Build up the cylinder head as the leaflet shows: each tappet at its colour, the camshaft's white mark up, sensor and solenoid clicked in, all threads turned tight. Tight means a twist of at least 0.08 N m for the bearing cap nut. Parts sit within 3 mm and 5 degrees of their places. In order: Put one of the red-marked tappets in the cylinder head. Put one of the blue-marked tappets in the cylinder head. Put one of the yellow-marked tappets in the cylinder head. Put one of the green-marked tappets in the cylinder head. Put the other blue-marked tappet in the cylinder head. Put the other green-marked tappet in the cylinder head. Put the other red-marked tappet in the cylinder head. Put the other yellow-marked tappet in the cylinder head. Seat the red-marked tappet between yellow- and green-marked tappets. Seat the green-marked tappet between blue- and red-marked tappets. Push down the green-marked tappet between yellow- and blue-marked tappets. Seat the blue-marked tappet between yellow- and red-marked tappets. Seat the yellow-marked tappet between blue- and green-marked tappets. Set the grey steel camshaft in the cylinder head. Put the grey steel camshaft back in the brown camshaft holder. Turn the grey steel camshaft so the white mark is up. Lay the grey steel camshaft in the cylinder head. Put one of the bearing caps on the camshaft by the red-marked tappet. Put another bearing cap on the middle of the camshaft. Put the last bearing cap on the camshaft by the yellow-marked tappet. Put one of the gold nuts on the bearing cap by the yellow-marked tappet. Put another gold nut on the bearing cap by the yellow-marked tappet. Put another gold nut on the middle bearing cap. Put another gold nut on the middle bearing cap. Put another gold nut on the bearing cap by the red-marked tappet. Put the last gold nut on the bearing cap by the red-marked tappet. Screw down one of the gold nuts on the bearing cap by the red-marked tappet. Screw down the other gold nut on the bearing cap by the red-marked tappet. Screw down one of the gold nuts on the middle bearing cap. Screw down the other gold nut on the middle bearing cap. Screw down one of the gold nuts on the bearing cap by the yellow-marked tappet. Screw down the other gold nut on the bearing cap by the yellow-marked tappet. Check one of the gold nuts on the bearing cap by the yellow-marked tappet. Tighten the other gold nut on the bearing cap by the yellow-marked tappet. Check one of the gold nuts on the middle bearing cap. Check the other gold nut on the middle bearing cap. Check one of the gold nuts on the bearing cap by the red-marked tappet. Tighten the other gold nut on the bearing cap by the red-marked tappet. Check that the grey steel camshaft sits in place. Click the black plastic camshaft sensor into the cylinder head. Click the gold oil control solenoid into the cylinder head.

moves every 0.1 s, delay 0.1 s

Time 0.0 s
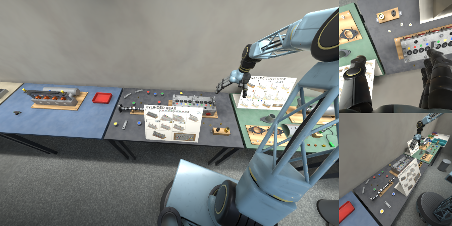C555 R604653402500600500406500535152t500408676i530590678m500590678r470590678e585521306

hold
B500500502
B500500506
B500500512
B500500519
B500500526
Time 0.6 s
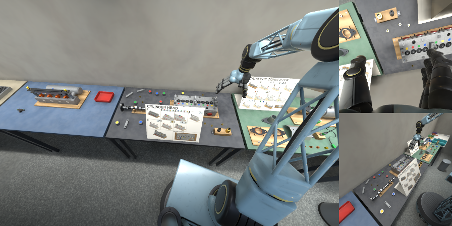C555 R604653402500600500406500535152t500408676i530590678m500590678r470590678e585521306

R499500500 B500500531
B500500537
R499500500 B500500543
B500500548
B500500553
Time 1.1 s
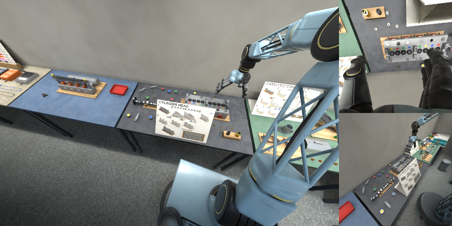C555 R604653402500600500406500535152t500408676i530590678m500590678r470590678e586521305

B500500557
R499499500 B500500562
B500500566
R499500500 B500500569
B500500572
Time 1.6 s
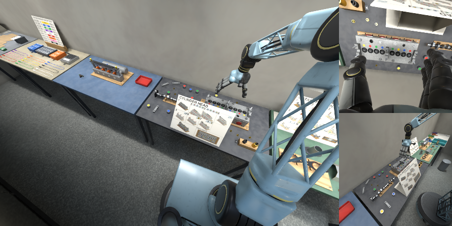C555 R604652402500600500406500535152t500408676i530590678m500590678r470590678e587521305

R500500500 B500500575
B500500577
B500500579
B500500580
B500500580
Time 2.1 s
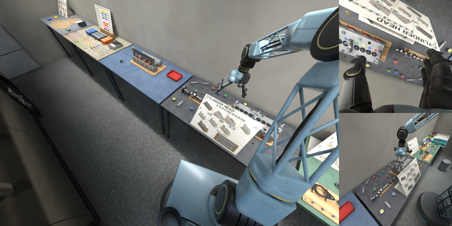C555 R604653402500600500406500535152t500408676i530590678m500590678r470590678e587521305

B500500580
B500500581
B500500580
B500500578
B500500576
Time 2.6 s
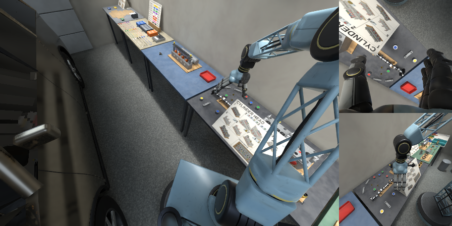C555 R604653402500600499406500535152t500408676i530590678m500590678r470590678e587521305

B500500574
B500500571
B500500568
B500500564
B500500560
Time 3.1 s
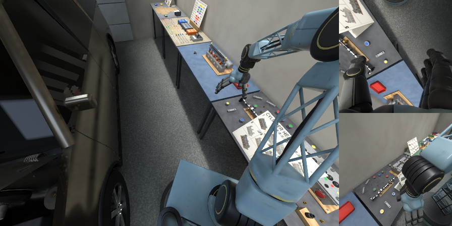C555 R604653402500600500406500535152t500408676i530590678m500590678r470590678e587521305

B500500556
B500500551
B500500546
R501500499 B500500541
B500500535
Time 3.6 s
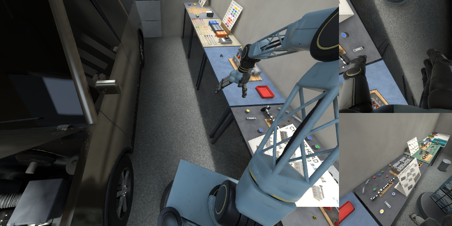C555 R604653402500600500406500535152t500408676i530590678m500590678r470590678e586521306

R501500500 B500500528
B500500522
R501500500 B500500517
R502500499 B500500511
hold
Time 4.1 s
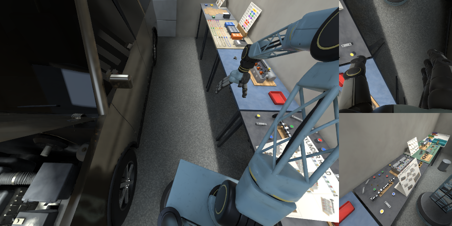C555 R604653402500600500406500535152t500408676i530590678m500590678r470590678e585521306

B502500496
B505500486
B509500476
R502500500 B513500466
B517499458
